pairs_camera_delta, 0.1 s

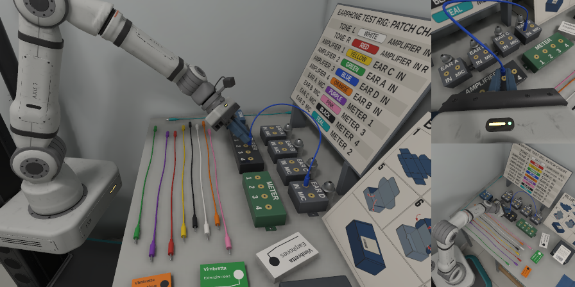R 89 -18 772, 70 71 7, -41 48 -77, 10. Camera 1281, -1 -85 -53

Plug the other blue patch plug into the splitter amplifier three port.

position x=+0 y=-1 z=+0 rotation rx=+0.0 ry=+0.1 rz=+0.0 grip=-10
